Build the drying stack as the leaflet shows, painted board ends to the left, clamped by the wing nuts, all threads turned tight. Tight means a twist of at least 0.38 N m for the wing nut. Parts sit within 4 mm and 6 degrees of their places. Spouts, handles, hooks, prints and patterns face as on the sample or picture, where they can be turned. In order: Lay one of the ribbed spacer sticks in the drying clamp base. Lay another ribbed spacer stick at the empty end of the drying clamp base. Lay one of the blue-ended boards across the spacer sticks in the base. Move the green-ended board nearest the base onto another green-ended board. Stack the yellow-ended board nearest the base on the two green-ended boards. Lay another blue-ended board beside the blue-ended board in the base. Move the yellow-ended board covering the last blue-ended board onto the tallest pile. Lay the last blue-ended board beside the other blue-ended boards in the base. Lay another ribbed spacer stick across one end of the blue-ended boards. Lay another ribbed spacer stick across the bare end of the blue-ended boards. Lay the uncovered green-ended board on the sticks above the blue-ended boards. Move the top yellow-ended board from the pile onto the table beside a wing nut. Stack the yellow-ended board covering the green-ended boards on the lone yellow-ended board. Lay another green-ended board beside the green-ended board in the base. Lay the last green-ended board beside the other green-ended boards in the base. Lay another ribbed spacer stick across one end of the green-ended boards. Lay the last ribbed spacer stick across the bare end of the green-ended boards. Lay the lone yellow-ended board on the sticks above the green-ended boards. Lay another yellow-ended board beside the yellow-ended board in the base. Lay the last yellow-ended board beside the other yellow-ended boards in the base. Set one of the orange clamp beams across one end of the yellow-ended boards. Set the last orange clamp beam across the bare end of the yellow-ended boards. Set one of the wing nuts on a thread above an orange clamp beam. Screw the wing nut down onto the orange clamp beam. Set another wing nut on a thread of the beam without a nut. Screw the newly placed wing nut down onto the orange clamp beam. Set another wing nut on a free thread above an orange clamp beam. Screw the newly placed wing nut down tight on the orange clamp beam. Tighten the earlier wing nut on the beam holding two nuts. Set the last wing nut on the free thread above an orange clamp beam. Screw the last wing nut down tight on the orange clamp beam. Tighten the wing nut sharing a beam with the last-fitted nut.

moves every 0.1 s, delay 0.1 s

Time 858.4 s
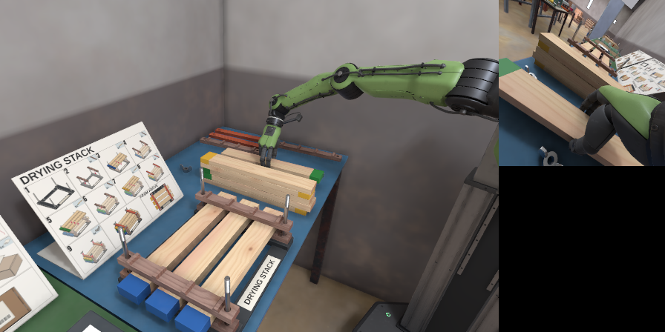C529 R523638502500600499455500411052t516514624i524581625m506581625r490542557e579556486

R501473499e499477499
R501475499e499477500
R501476499e500478500
R501475499e499477500
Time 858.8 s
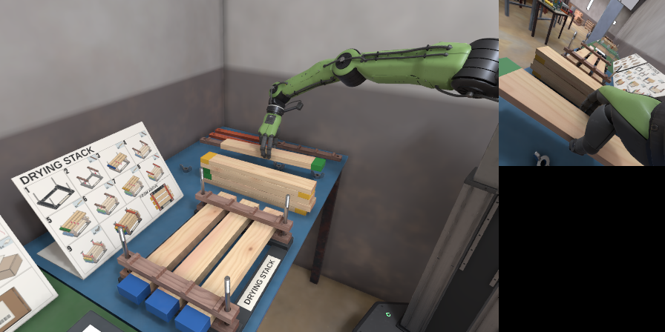C529 R523627502501600499455499411052t516514624i524581625m506581625r490542556e579546486

R501475499e499477500
R501475499e500478500
R502476499e500478500
R502475499e500478500
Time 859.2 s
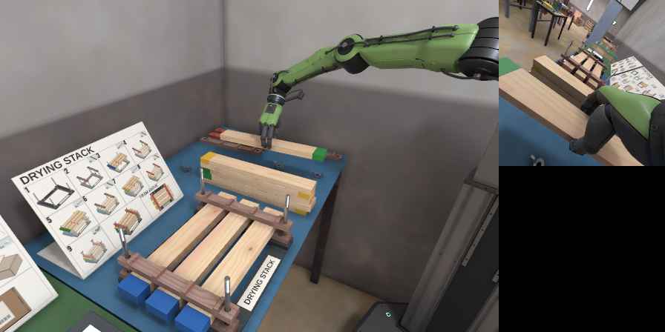C529 R523617502501600499455499411052t516514624i524581625m506581625r490542556e579536486

R501476499e500478500
R501476499e499477500
R501476499e500478500
R501475499e499478500
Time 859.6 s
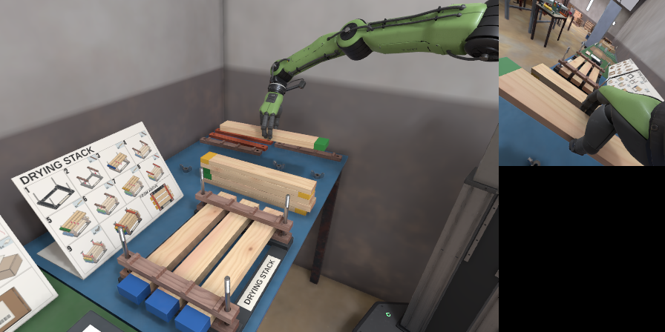C529 R523607502501600499455499411052t516514624i524581625m506581625r490542556e579526486

R501475499e499477500
R501475499e499477500
R501478499e500478500
R501482499e501479501
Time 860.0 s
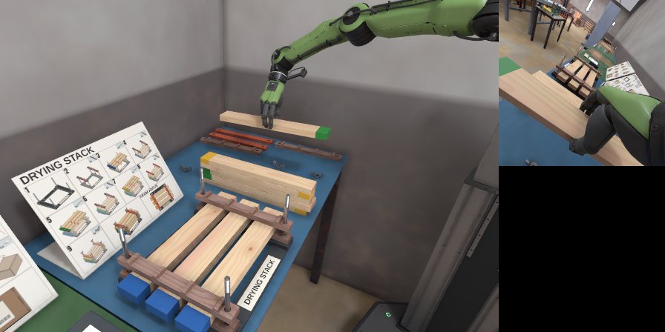C529 R523597502501600499455499411052t516514624i524581625m506581625r490542556e579516486

R502488499e501486501
R501493499
hold
hold
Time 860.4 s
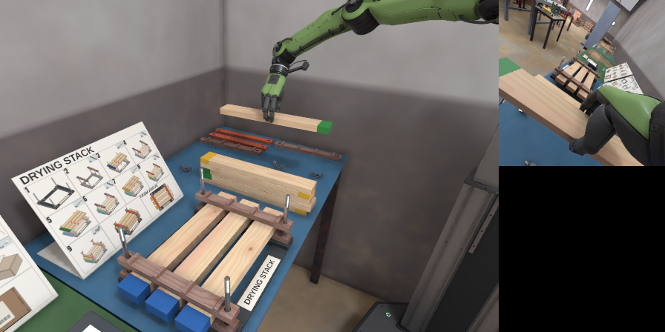C529 R523592502500600500455500411052t516514624i524581625m506581625r490542556e580509486

hold
Rt501528494m500485496r500501499
R501498500
R500493500500500499500
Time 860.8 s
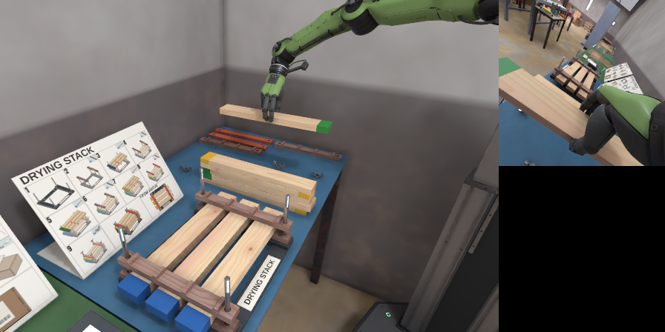C529 R523592502500600500455500411052t515514624i524581625m506581625r490542556e579509486

R498486500500500497500
R494484498499501497500
R491488495499503498500
R487496490499506500500
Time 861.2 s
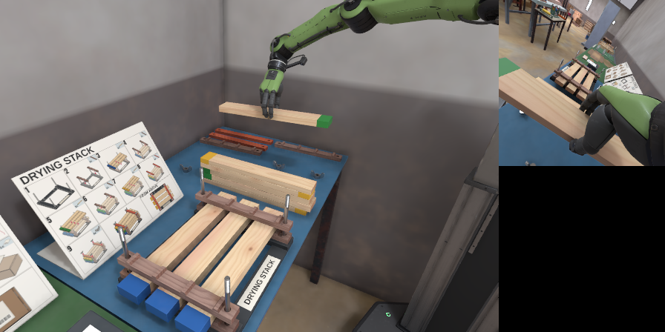C529 R522588502503600499454500411052t515514624i524581625m506581625r490543555e578508485

R483504487499509502500
R480513483498512504500
R478522479498516506500
R477526476498517507500
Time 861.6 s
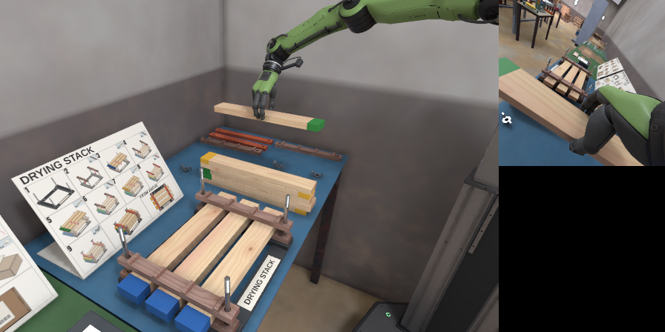C529 R515590496501600496444498417052t515514624i524581625m506581625r490543555e577508485

R479526475498517507500
R481525474498518507500
R482523474498518507500
R484520473498517506500
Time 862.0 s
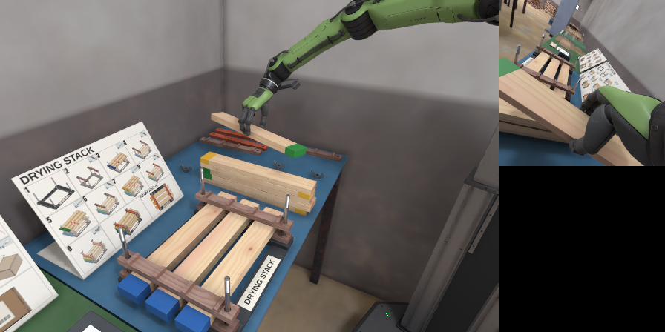C529 R506600487492600494427490432052t515514624i524581625m506581625r490543555e580513485

R487518472498517506500
R488516471498517505500
R490513470498517504500
R492510470499516504500
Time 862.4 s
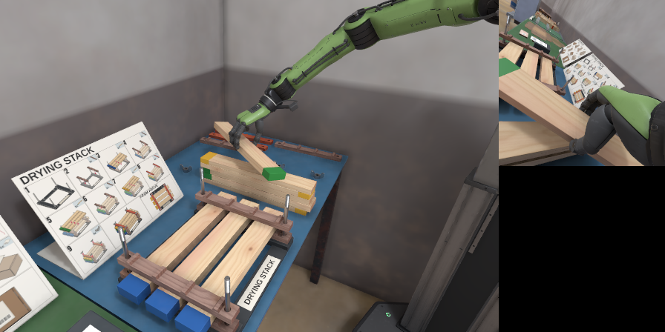C529 R498609474481598495412481456052t515514624i524581625m506581625r490543555e583520485

R494507470499516504500
R497505470498516503500
R498502471498516503500
R500499471499516502500
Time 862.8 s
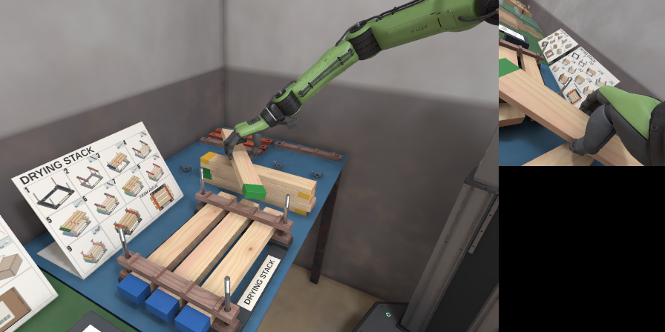C529 R495613462476597498405476479052t515514624i524581625m506581625r490543555e585527484

R502496472499516501500
R505494473498516501500
R507492474498515500500
R510490475499515500500
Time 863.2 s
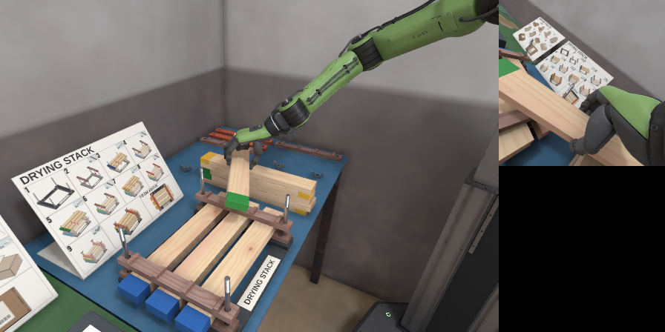C529 R496612450474597502404474503052t515514624i524581625m506581625r490543555e587535481

R512487476499515499500
R515486478499516499500
R517485479500515498500
R519484480500515498500
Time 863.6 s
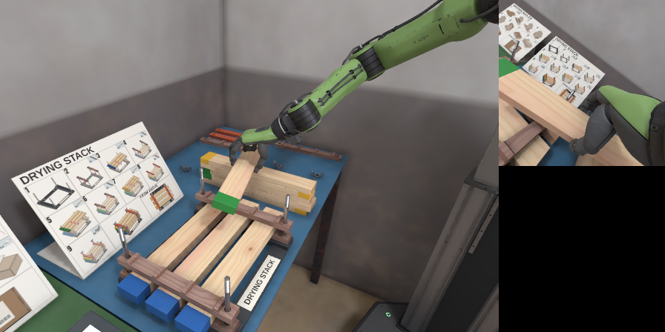C529 R500608440476597506407475526052t515514624i524581625m506581625r490543555e588541477

R521482482499515497500
R524482484499515497500
R526482485500515496500
R525486488500514495500
